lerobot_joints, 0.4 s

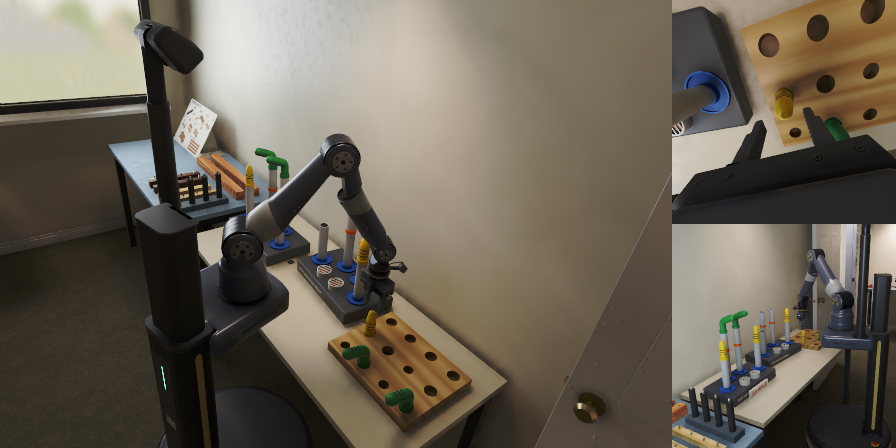R joints 41 50 97 0 34 -27, 373 -274 158, 0 0 -100, -24 -97 0, 56. Torso joints 585. Base. Camera -616 -822 1085, 70 52 -49, 63 -77 8
{"j1.pos": 41.2, "j2.pos": 49.5, "j3.pos": 97.2, "j4.pos": -0.1, "j5.pos": 33.6, "j6.pos": -27.1, "grip.pos": 51, "t1.pos": 584.7, "forward.pos": 0.0, "left.pos": 0.0, "turn_left.pos": 0.0}

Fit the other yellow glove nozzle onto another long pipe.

{"j1.pos": 41.3, "j2.pos": 59.7, "j3.pos": 94.8, "j4.pos": -0.1, "j5.pos": 25.9, "j6.pos": -27.1, "grip.pos": 51, "t1.pos": 584.7, "forward.pos": 0.1, "left.pos": 0.1, "turn_left.pos": 0.0}
